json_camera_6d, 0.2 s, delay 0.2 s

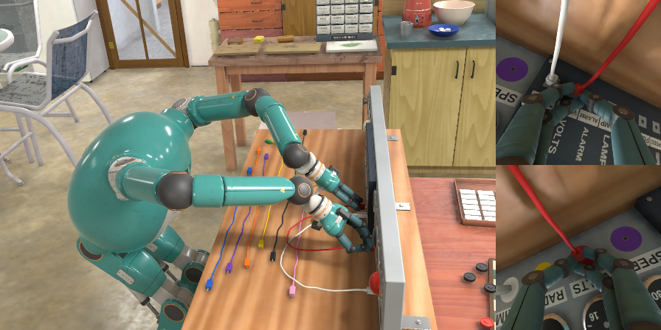R 305 205 1329, 77 60 22, 38 -70 61, 0, tips 0 -10 144, 12 13 147, -12 -3 144. L 319 110 1504, 79 58 20, -10 -19 98, 0, tips 0 10 145, 12 -12 146, -12 2 142. Base. Camera 1717, -8 -88 -47
{"right": {"position": [0.305, 0.205, 1.329], "rotation": [-0.519, 0.383, 0.764, 0.379, -0.699, 0.607], "gripper": 0.000, "thumb": [0.000, -0.010, 0.144], "index": [0.012, 0.013, 0.147], "middle": [-0.012, -0.003, 0.144]}, "left": {"position": [0.319, 0.110, 1.504], "rotation": [-0.604, 0.791, 0.096, -0.099, -0.195, 0.976], "gripper": 0.000, "thumb": [0.000, 0.010, 0.145], "index": [0.012, -0.012, 0.146], "middle": [-0.012, 0.002, 0.142]}, "base": [0.000, 0.000, 0.000]}

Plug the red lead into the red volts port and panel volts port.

{"right": {"position": [0.316, 0.208, 1.329], "rotation": [-0.517, 0.385, 0.765, 0.378, -0.699, 0.607], "gripper": 0.000, "thumb": [0.000, 0.010, 0.133], "index": [0.012, -0.007, 0.139], "middle": [-0.012, -0.013, 0.138]}, "left": {"position": [0.330, 0.112, 1.504], "rotation": [-0.601, 0.793, 0.095, -0.100, -0.193, 0.976], "gripper": 0.000, "thumb": [0.000, -0.009, 0.135], "index": [0.012, 0.010, 0.135], "middle": [-0.012, 0.008, 0.139]}, "base": [0.000, 0.000, 0.000]}
